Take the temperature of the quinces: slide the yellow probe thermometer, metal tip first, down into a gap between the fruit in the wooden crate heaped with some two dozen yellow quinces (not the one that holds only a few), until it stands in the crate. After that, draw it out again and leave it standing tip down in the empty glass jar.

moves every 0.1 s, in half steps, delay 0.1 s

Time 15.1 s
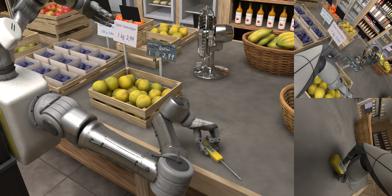C531 R548695466526581447590500544013t515529634i517570635m507547577r489544568e503652393 L453588570588546490513457411104t509510633i525388635m506387635r489387631e348581600

R495456504501496504500t500508498m500500497r500500497
R493430504503492510500t500508498m500500497r500501497
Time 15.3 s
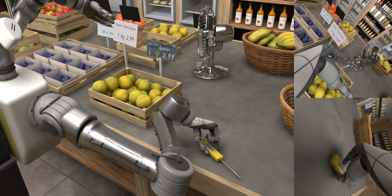C531 R548693466526581447589501545014t515528634i516570635m507547575r489544566e503651393 L453589570588546490513457411104t509510633i525388635m506387635r489387631e348581600

R493412506505486517500t501509498m500500497r500501497
R492402507507480523500t501510498m500500497r500501497
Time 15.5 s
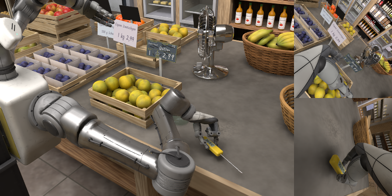C531 R547686467524583449588504548014t515528634i517570635m507547573r489544564e504647392 L453588570588546490513457411104t509510633i525388635m506387635r489387631e348581600

R492400507506478527500t501512497i501490497m500500497
R490400507507476529500t501513497i502488497m500500497r500501498
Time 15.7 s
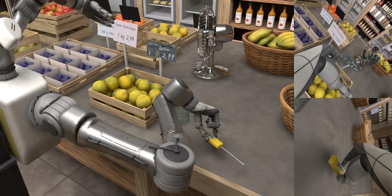C531 R546676468521586453583510555014t515528634i517570635m507547571r489545562e504640390 L453588570588546490513457411104t509510633i525388635m506387635r489387631e348581600

R490400509509476529500t501515497i502486496m500501498
R488400514509476529500t501517496i502484495r500501499
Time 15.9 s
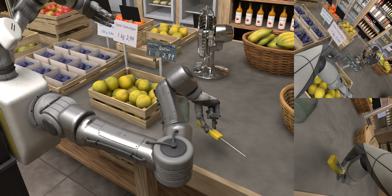C531 R545666469515589457576517562014t515529634i517570635m507547569r489545561e504633389 L453588570588546490513457411104t509510633i525388635m506387635r489387631e348581600

R482402518507476529500t502518495i503482494m500501499
R478406523507476529500t502518495i503482494
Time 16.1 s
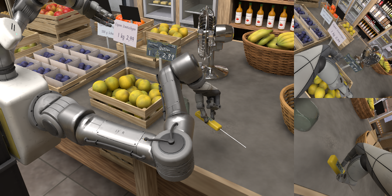C531 R544656471510591460569523569014t515529634i516570635m507548568r489546560e504628389 L453588570588546490513457411104t509510633i525388635m506387635r489387631e348581600

R473410529507476529500t502518495
R469414534507476529500t501518495e518454539
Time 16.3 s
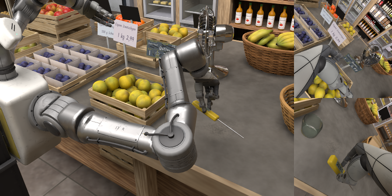C531 R541647474504593463560528575014t515529634i517570635m507549568r489546560e505623391 L453588570588546490513457411104t509510633i525388635m506387635r489387631e348581600

R464418540507476529500t502518495e519458544
R459426546507476529500t502518495e521466550
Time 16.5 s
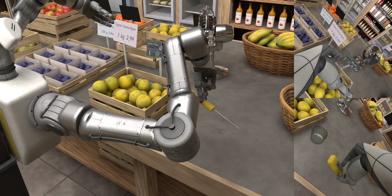C531 R538638478497594465549532581014t515529634i517570635m507549568r489546560e507618395 L453588570588546490513457411104t509510633i525388635m506387635r489387631e348581600

R455434551509478531500t502518495e520466553
R450442555509478531500t502518495e522476558
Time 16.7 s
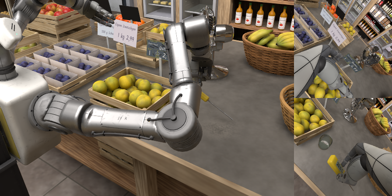C531 R535633481492594466541534585014t515529634i517570635m507549568r489546560e509614400 L453588570588546490513457411104t509510633i525388635m506387635r489387631e348581600

R447448560507476529500t502518495e523484564
R444456565507476529500t502518495e526492572
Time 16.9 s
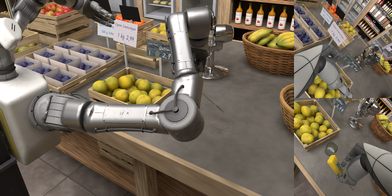C531 R528625488483593469528535589014t515529634i517570635m507549568r489546560e511611405 L453589570588546490513457411104t509510633i525388635m506387635r489387631e348581600

R443464567507476529500t502518495e521490571
R439472568507476529500t502518495e522508575
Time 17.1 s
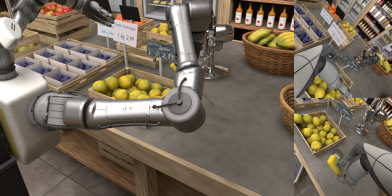C531 R522621495476592469516535592014t515529634i517570635m507549568r489546560e514610412 L453588570588546490513457411104t509510633i525388635m506387635r489387631e348581600

R439478568509476529500t502518495e521516577
R438482571509478531500t502518495e515504571
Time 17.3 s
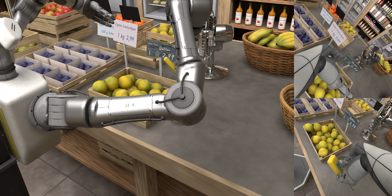C531 R516618502470590469504534594014t515529634i517570635m507549568r489546560e516610419 L453588570588546490513457411104t509510633i525388635m506387635r489387631e348581600

R438488571507478531500t502518495e512502574
R436486571507476529500t502518495
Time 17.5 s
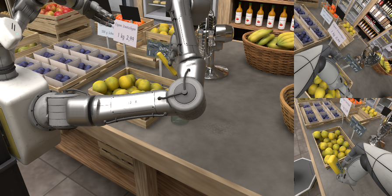C531 R510617509463587468493531595014t515529634i517570635m507549568r489546560e517610426 L453589570588546490513457411104t509510633i525388635m506387635r489387631e348581600

R436488573509476529500t502518495
R436488573509476529500t502518495
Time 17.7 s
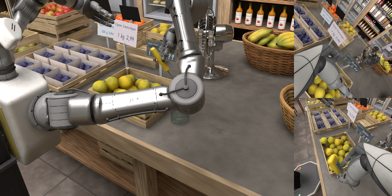C531 R503615517457584467481528594014t515529634i517570635m507549568r489546560e518611434 L453588570588546490513457411104t509510633i525388635m506387635r489387631e348581600

R436488571507478529500t502518495
R436490571507478529500t502518495
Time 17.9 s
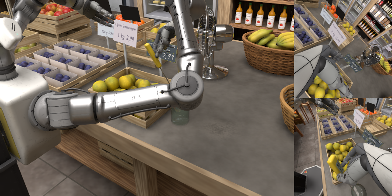C531 R497614525452580465470523593014t515529634i517570635m507549568r489546560e519613443 L453588570588546490513457411104t509510633i525388635m506387635r489387631e348581600

R436492571507476531500t502518495
R436498571509476531500t502518495
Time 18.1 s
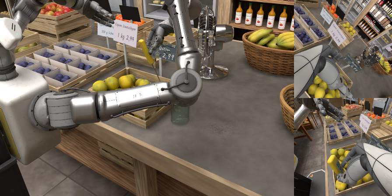C531 R492613530448577463463519591014t515529634i517570635m507549568r489546560e519616452 L453588570588546490513457411104t509510633i525388635m506387635r489387631e348581600

R436506571509478529500t502518495
R440512566507480525500t502518495
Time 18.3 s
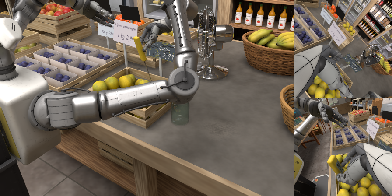C531 R484613539442571460451509587014t515529634i517570635m507549568r489546560e518619462 L453589570588546490513457411104t509510633i525388635m506387635r489387631e348581599

R448516557504482522500t502518495
R459516544503486518500t502518495
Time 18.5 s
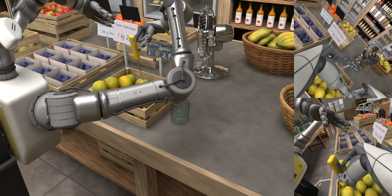C531 R479614545440567457446504584014t515529634i517570635m507549568r489546560e515623471 L453589570588546490513457411104t509510633i525388635m506387635r489387631e348581599

R469514530503492511500t502518495e487516533
R483508513t502518495
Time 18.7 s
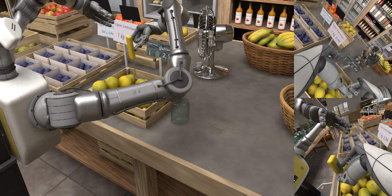C531 R474616550437563454440499580014t515529634i517570635m507549568r489546560e513626477 L453589570588546490513457411104t509510633i525388635m506387635r489387631e348581599

R492500502t502518495
R498498499500500500500t501512497i502488497
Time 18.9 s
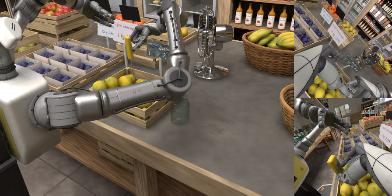C531 R473617552437563454440498580014t515529634i517570635m507549568r489546560e513626478 L453588570588546490513457411104t509510633i525388635m506387635r489387631e348581600

Rt501507498i501492498
Rt501508498
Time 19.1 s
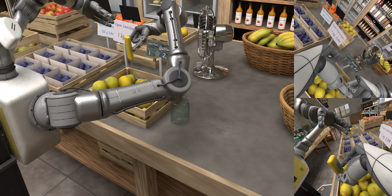C531 R473617552437563454440498580014t515529634i517570635m507549568r489546560e513626478 L453588570588546490513457411104t509510633i525388635m506387635r489387631e348581600

R498500499500502500500t501508498
R500508500499506502500t501508498i501492498
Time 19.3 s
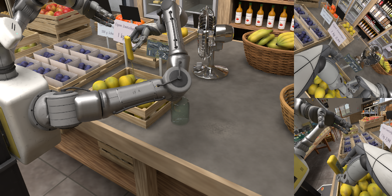C531 R473617552437563454440498580015t515528634i516570635m507549568r489546560e513626479 L453589570588546490513457411104t509510633i525388635m506387635r489387631e348581600

R502522501497512503500
R503542503495516506500
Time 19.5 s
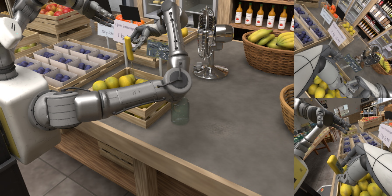C531 R473618552435562455442498581015t515528634i516570635m507549568r489546560e513627478 L453588570588546490513457411104t509510633i525388635m506387635r489387631e348581600

R501556504495514506500
R501570502497508503500
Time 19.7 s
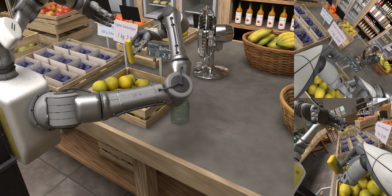C531 R473623553431559458447498585015t515528634i516570635m507549568r489546560e514630475 L453588570588546490513457411104t509510633i525388635m506387635r489387631e348581600

R501576502498504501500
R499578502
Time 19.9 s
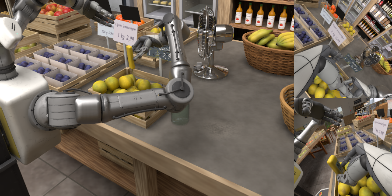C531 R474631553430558459449499586015t515528634i516570635m507549568r489546560e514635473 L453588570588546490513457411104t509510633i525388635m506387635r489387631e348581600

R499574502
R499566502
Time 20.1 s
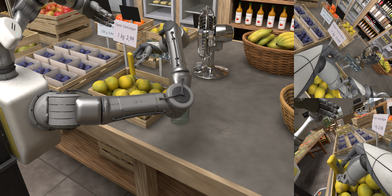C531 R474639553430558459449499586015t515528634i516570635m507549568r489546560e514640472 L453588570588546490513457411104t509510633i525388635m506387635r489387631e348581600

R499558502t501509498
R499548502t501508499e496520499
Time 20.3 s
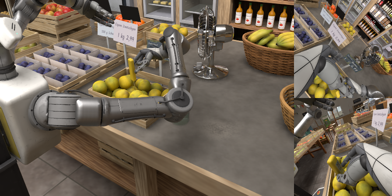C531 R474646554430558459449499586015t515528634i516570635m507549568r489546560e513644471 L453588570588546490513457411104t509510633i525388635m506387635r489387631e348581600

R498540501
R500528500t501509498i501491498
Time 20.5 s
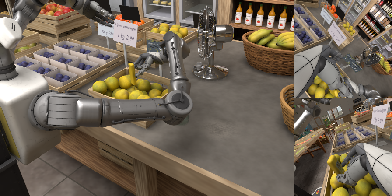C531 R474651554430558459449499586015t515528634i516570635m507549568r489546560e513646471 L453589570588546490513457411104t509510633i525388635m506387635r489387631e348581600

R497518497503500497500t501509498i501492498
R490508488512500492500t501509498
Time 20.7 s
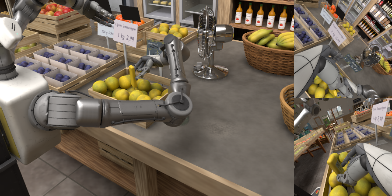C531 R474653554430558459449499586015t515528634i516570635m507549568r489546560e513648470 L453588570588546490513457411104t509510633i525388635m506387635r489387631e348581600

R482502480522502489500t501508498
R477500473526502488500
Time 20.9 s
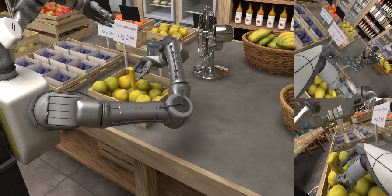C531 R473655553432563462449496586015t515528634i516570635m507549568r489546560e513649468 L453589570588546490513457411104t509510633i525388635m506387635r489387631e348581600

R477500471527502486500
R479502473527504486500
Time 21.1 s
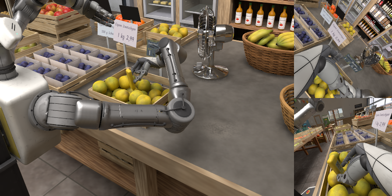C531 R471655551434567468449491586015t515528634i516570635m507549568r489546560e514650464 L453588570588546490513457411104t509510633i525388635m506387635r489387631e348581600

R479506473528504488500
R482508476522504491500t501510498i502490497
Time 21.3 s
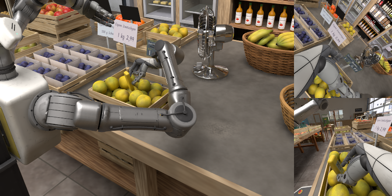C531 R469656548438575477450484585015t515528634i516570635m507549568r489546560e515651458 L453588570588546490513457411104t509510633i525388635m506387635r489387631e348581600

R487506483517502493500t501512498i502488497
R491502490509502495500t501514497i502487496
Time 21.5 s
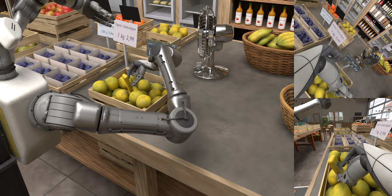C531 R468657547440578483450480584015t515528634i517570635m507549568r489546560e515653453 L453588570588546490513457411104t509510633i525388635m506387635r489387631e348581600

R495500497504500499500t502516496i502485495
Rt502518495i503483494
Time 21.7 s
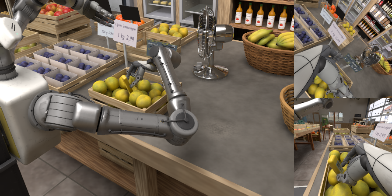C531 R467658546441580486450478584014t515529634i517570635m507549568r489546560e515654451 L453588570588546490513457411104t509510633i525388635m506387635r489387631e348581600

Rt502519495i503482494
Rt502514496i502487496
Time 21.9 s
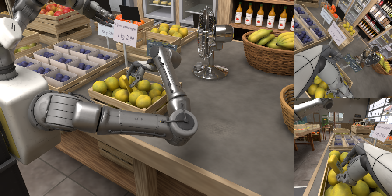C531 R467658546441580486450477584014t515529634i517569635m507549568r489546560e515654451 L453589570588546490513457411104t509510633i525388635m506387635r489387631e348581600

Rt500505499i500495499
Rt500499500i499500500
R498498499i500501500
Rt500499500
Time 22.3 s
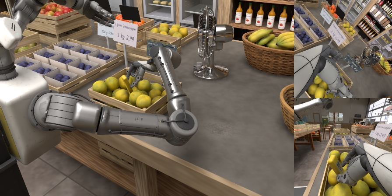C531 R467658546441580486450477584016t515527634i516571635m507549568r489546560e515654451 L453588570588546490513457411104t509510633i525388635m506387635r489387631e348581600

Ri500501500
Rt500497500i500503500
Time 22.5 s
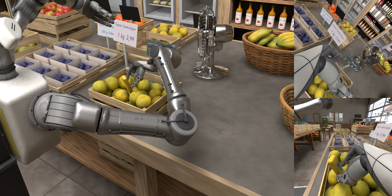C531 R467658546441580486450477584017t515526634i517571635m507549568r489546560e515654451 L453588570588546490513457411104t509510633i525388635m506387635r489387631e348581600

Rt499494500i500507500m500499504r500499503
Rt499492500i500510500m500499506r500498506
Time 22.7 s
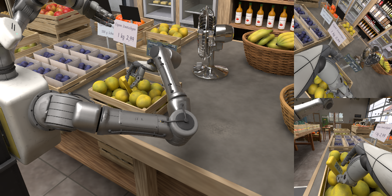C531 R467658546441580486450477584018t515526634i516572635m507549568r489546560e515654451 L453588570588546490513457411104t509510633i525388635m506387635r489387631e348581600

Rt499491500i500511500m500500506r500497507
Rt499492500i500509500m500500507r500499506
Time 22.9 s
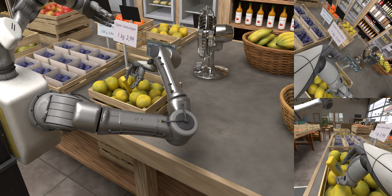C531 R467658546441580486450477584026t514521634i516578635m507548571r489545564e515654451 L453588570588546490513457411104t509510633i525388635m506387635r489387631e348581600

Rt499495500i500506500m500500506r500500505
Rm500499505
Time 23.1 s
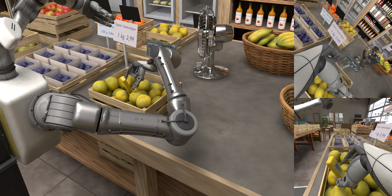C531 R467658546441580486450477584035t513516634i516585635m507548575r489543568e515654451 L453588570588546490513457411104t509510633i525388635m506387635r489387631e348581600

hold
hold
hold
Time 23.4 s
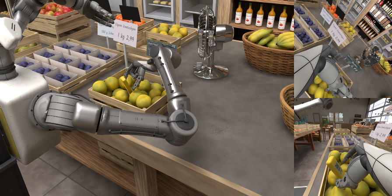C531 R467658546441580486450477584038t512513634i516588635m507547580r489544571e515654451 L453588570588546490513457411104t509510633i525388635m506387635r489387631e348581600

R493502496498500499500t500502500i500498500
R488504493497500497500t501504500i500495500
R488506493497498497500
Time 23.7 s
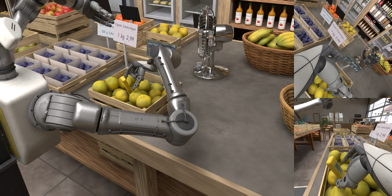C531 R467658546441580486450477584038t512513634i516588635m507547580r489544571e515654451 L453588570588546490513457411104t509510633i525388635m506387635r489387631e348581600

R489506493497498497500i500495500
Rt500502500i500495500
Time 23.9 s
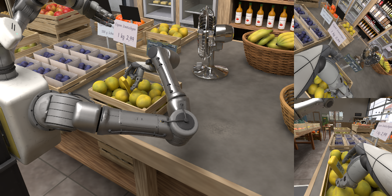C531 R466659545442580485449479584033t513516634i516584635m507547580r489544571e515654451 L453588570588546490513457411104t509510633i525388635m506387635r489387631e348581600

Rt500502500
Rt501503500
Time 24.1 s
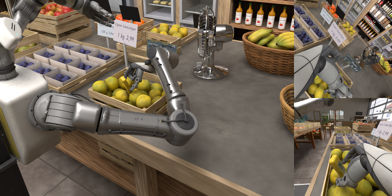C531 R465659544443580484449481584031t513517634i516582635m507547580r489544571e515654451 L453588570588546490513457411104t509510633i525388635m506387635r489387631e348581600

Rt501504500
Ri500495499
